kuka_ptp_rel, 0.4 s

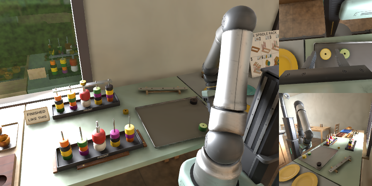R joints 124 27 4 117 -18 64 -18, -187 -273 81, 0 50 -87, 100 0 0, 55. Torso joints 470. Base. Camera 467 358 718, -31 -79 -53, -93 36 1

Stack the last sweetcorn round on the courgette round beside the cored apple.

PTP_REL {A1 -0.73, A2 4.54, A3 -1.11, A4 0.41, A5 -0.81, A6 -4.84, A7 1.32}
